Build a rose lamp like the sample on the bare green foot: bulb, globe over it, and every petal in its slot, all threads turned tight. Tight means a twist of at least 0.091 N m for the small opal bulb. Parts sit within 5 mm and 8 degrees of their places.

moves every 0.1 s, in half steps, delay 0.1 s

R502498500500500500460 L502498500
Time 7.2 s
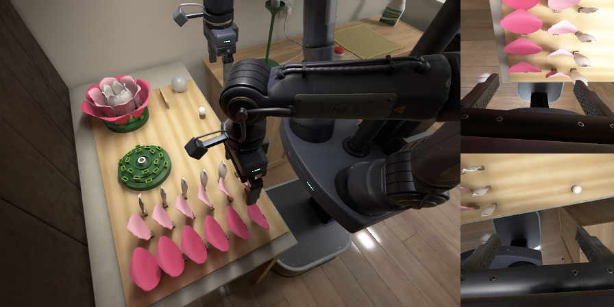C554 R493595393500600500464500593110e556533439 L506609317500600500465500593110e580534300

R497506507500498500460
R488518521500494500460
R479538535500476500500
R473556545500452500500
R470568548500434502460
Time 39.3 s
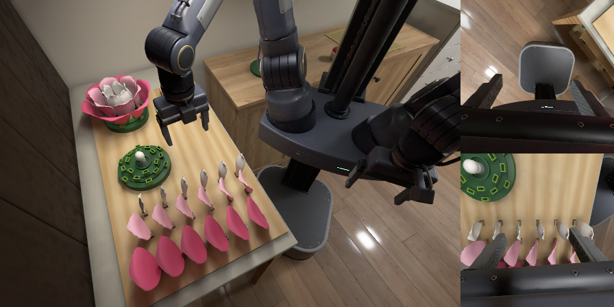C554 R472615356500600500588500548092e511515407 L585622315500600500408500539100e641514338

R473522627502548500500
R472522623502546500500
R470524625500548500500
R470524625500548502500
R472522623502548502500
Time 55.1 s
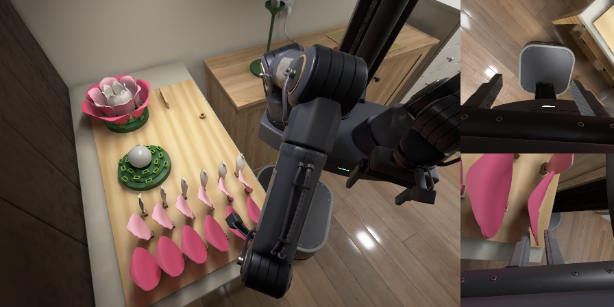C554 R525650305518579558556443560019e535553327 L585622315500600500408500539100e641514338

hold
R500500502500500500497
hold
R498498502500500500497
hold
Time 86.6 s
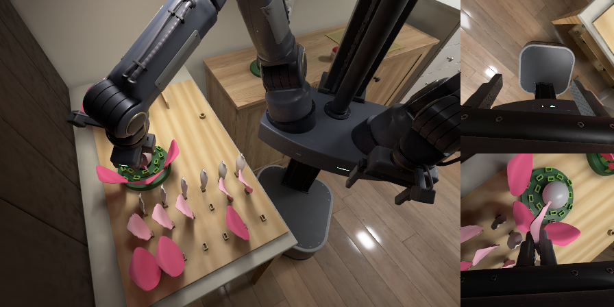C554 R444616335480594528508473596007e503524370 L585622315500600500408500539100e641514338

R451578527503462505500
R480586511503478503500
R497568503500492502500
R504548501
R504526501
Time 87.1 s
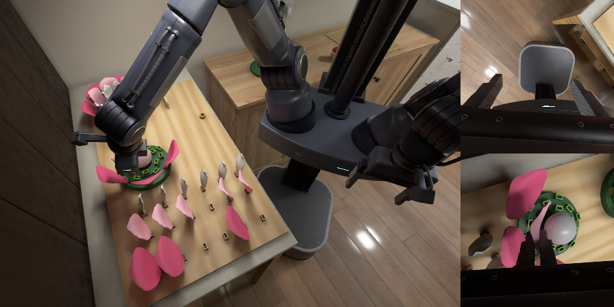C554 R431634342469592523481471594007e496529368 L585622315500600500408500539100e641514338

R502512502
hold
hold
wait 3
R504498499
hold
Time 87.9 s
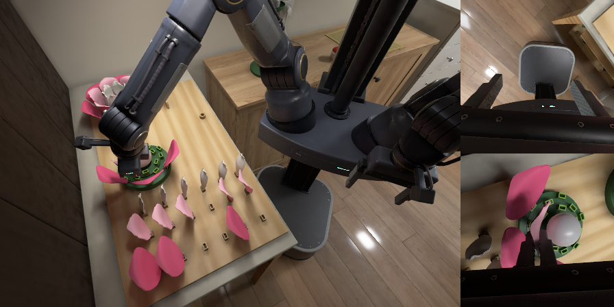C554 R431636342469592523481471594007e495531366 L585622315500600500408500539100e641514338

hold
R502498502
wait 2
R502502502
R504506501500498502500
R505508503
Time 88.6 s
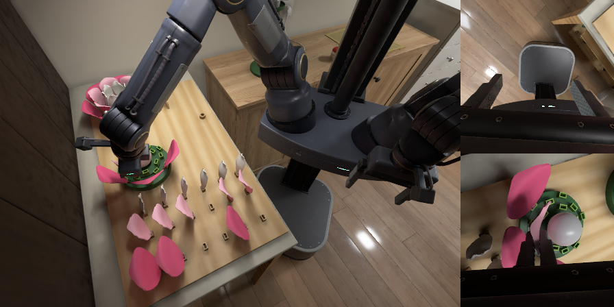C554 R431637342469592523481471594007e495531366 L585622315500600500408500539100e641514338

R502508502
R500508502
R502508502
R502506502
hold
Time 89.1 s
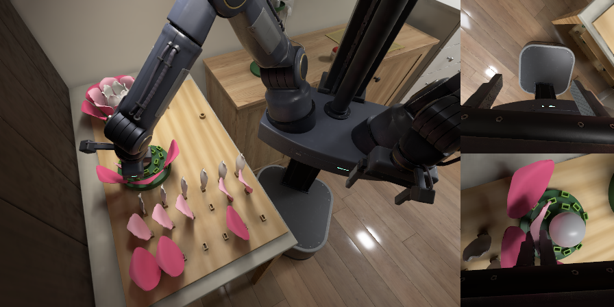C554 R432639342468592522480471594007e495531365 L585622315500600500408500539100e641514338

hold
hold
R502502502
R502508502
R500510502
R500508502500500500517
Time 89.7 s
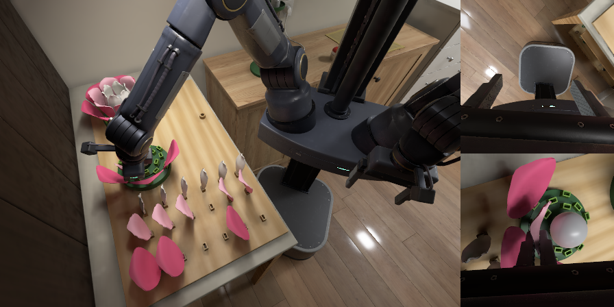C554 R432640342468592523481470594007e495532364 L585622315500600500408500539100e641514338

R502504502
hold
hold
hold
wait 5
R502494500
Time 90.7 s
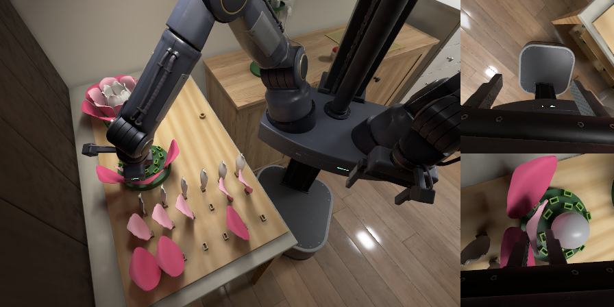C554 R432642342469592523480470594024e494533363 L585622315500600500408500539100e641514338

R507480496
R514462491498502500500
R518448480493510497500
R517444466489522494500
R511464457479542490500
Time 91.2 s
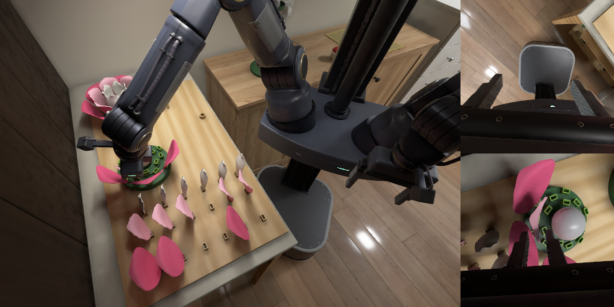C554 R434634338471593521485474595024e497530366 L585622316500600500408500539100e641514338

R506490454472560486500
R503504456471568482500
R503504456472572477500
R503504458476572477500
R503504458480572476500e463534492
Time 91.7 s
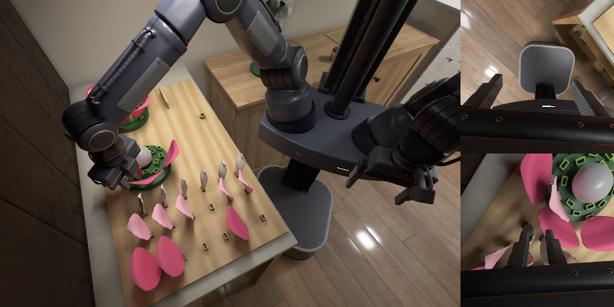C554 R435631327493599510533493594024e492534364 L585622315500600500408500539100e641514338

R505502458486570472500
R503502458487572468500
R503502456493572467500
R503502456497570466500
R504508454500562465500
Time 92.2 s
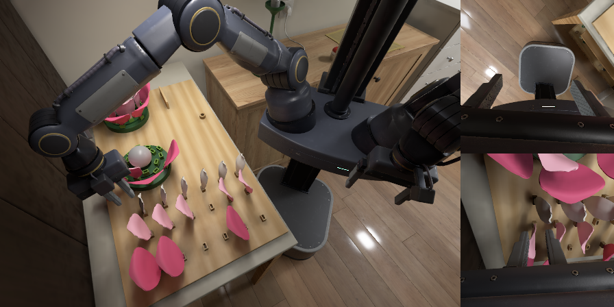C554 R436632314523597492586484549024e483544361 L585622315500600500408500539100e641514338

R505514456501554469500
R510524469502532481500
R513528485501512494500
R511520495
hold
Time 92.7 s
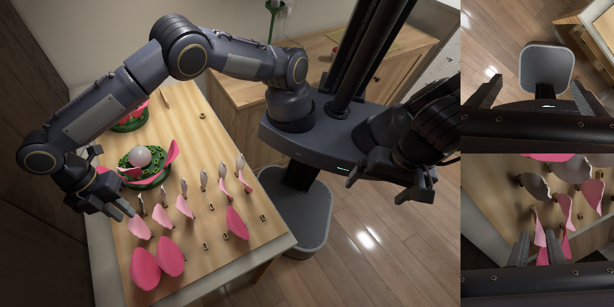C554 R437638306537591483592466519024e477556357 L585622315500600500408500539100e641514338

hold
hold
R505512503
R509526502
R514538499
R518540496
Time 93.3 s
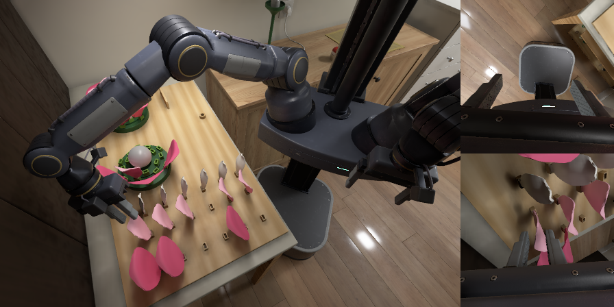C554 R438641306537591483592467519024e477557356 L585622315500600500408500539100e641514338

R517534494
R513522495498500500497
R506508499
R502502502
hold
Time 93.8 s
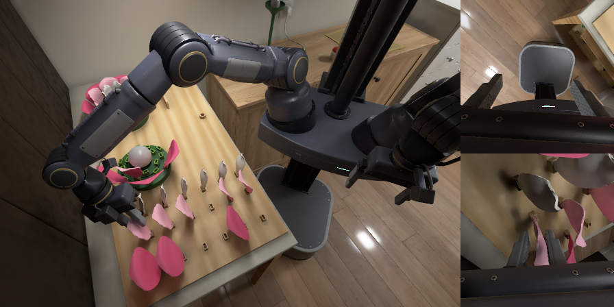C554 R441649304537591482592467520024e477559355 L585622315500600500408500539100e641514338

hold
R502496502500500500497
hold
R502498502500500502497
R502498502
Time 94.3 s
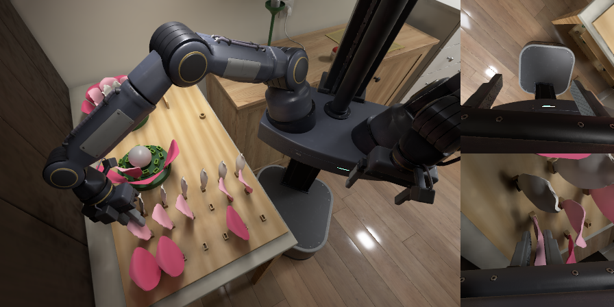C554 R441649304537591482592467520018e477559355 L585622315500600500408500539100e641514338

R502498502500500500497
hold
R502498502500500500497
hold
R502498502500500500497
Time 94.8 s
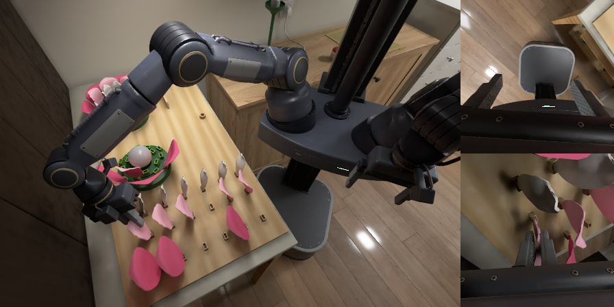C554 R441649304536591482592467520009e477559355 L585622315500600500408500539100e641514338

hold
R500498500
hold
hold
R500496502
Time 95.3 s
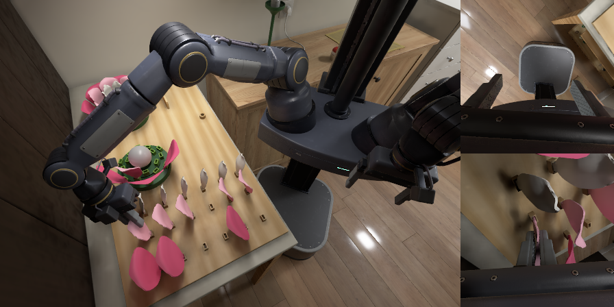C554 R441649304537591483592467520006e477559355 L585622315500600500408500539100e641514338

R500486502
R500472502500500502507
R502462502
R502454502500496502500
R503434505497478507500
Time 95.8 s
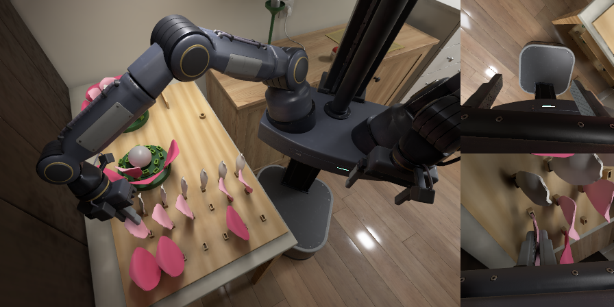C554 R441643304536592483592467520006e478556355 L585622315500600500408500539100e641514338

R500414510497458513500
R502410518496438517500
R502418526496422519500
R502430538500416516500
R503436553501414514500
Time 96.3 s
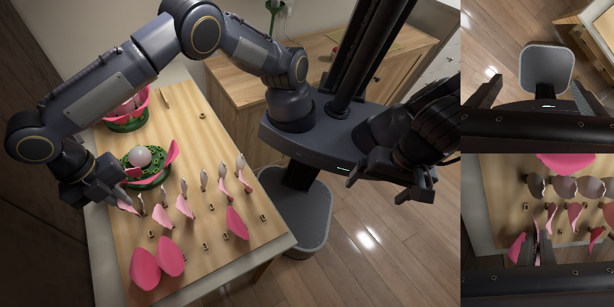C554 R441623309528596496574481565006e483547358 L585622315500600500408500539100e641514338

R506454566503416512500
R507474576504416507500
R506492583507412505500
R506506583510414500500
R506514583514414497500
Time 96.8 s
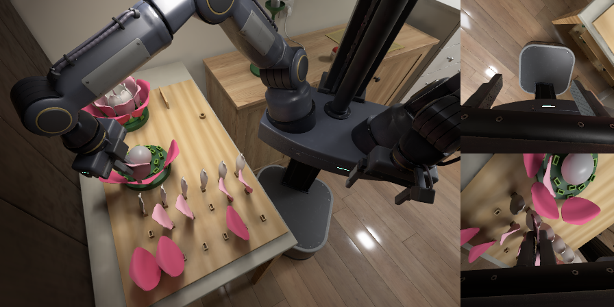C554 R442615328515597518507481598006e489535366 L585622316500600500408500539100e641514338

R506522581515416495500
R506542574514418491500
R504560565516426488500
R502568538510452492500
R503564514505480497500
